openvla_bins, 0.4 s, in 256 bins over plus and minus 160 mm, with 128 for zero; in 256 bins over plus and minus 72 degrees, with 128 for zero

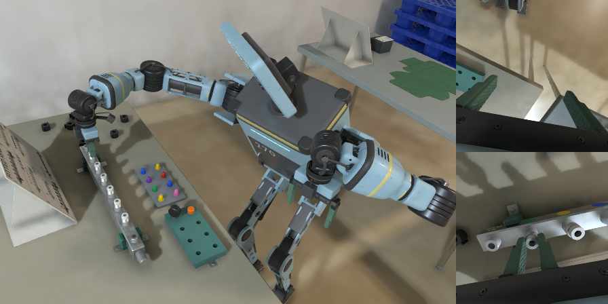R -499 -2 1415, -7 79 60, 52 54 -66, 20. L 219 158 1044, -7 80 60, 73 45 -51, 110. Base. Camera 994, 8 -79 -60

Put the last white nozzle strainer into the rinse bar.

128 128 129 128 128 128 77 128 128 128 128 128 128 255 128 128 128
